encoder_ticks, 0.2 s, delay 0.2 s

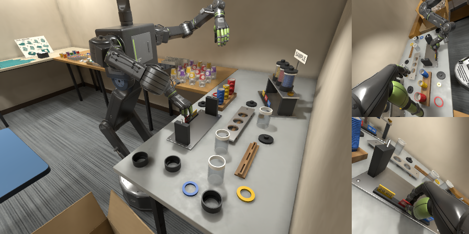R joints 77 15 -123 123 22 -98 134, 362 -40 49, 15 1 -99, 97 -17 15, 1, tips 15 39 123, 23 55 126, 6 55 125, -10 42 56, -22 42 51. L joints 72 79 -42 98 115 -91 -37, 402 372 365, 1 0 -100, -47 88 -1, 96, tips 15 10 124, 21 -103 125, 4 -104 125, -12 -105 121, -28 -102 103. Torso joints 466. Base. Camera 700 -810 573, -40 75 -53, 90 44 -6
2926,2214,646,3453,2300,932,3570,1,15,39,123,23,55,126,6,55,125,-10,42,56,-22,42,51,2863,2946,1570,3165,3360,1011,1626,96,15,10,124,21,-103,125,4,-104,125,-12,-105,121,-28,-102,103,466,0,0,2048

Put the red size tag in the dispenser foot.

3033,2293,702,3535,2384,957,3506,19,15,30,124,24,63,125,6,63,125,-10,40,63,-21,39,57,2840,2880,1528,3233,3239,1128,1796,96,15,10,124,22,-103,125,4,-103,125,-12,-105,121,-28,-102,103,464,0,0,2048
